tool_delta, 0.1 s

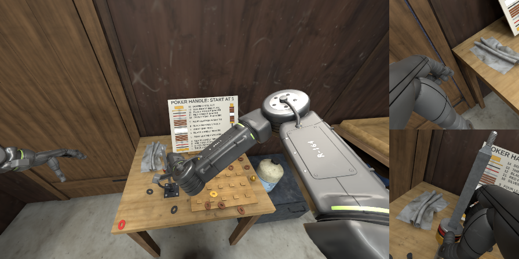R -110 443 311, -44 88 17, -9 -23 97, 12, tips 14 21 90, 15 54 92, 5 37 56, -9 35 50, -18 34 45. L -457 419 296, 34 94 -2, -5 0 -100, 81, tips 13 10 103, 18 -89 104, 3 -90 105, -11 -90 102, -24 -88 86. Base. Camera 621, 0 62 78, 100 0 0

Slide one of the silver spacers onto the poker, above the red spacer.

R498500503500500500497t499500500i500496498m500500501r500500500l500500501 L500500500 B500500500
